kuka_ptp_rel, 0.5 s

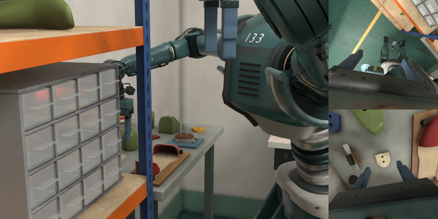R joints 89 80 -102 103 -93 77 138, 400 -436 75, 1 0 -100, -91 43 -1, 73. L joints 125 55 -68 127 -39 113 -92, 225 201 399, 0 -1 -100, 0 -100 1, 110. Torso joints 380. Base. Camera 394 908 460, -11 -97 -22, -99 11 -1

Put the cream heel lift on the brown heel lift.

R: PTP_REL {A1 -6.55, A2 -3.04, A3 -2.37, A4 -3.50, A5 -2.32, A6 -8.58, A7 -0.75}
L: PTP_REL {A1 0.04, A2 0.07, A3 0.04, A4 0.07, A5 0.06, A6 -0.01, A7 0.02}
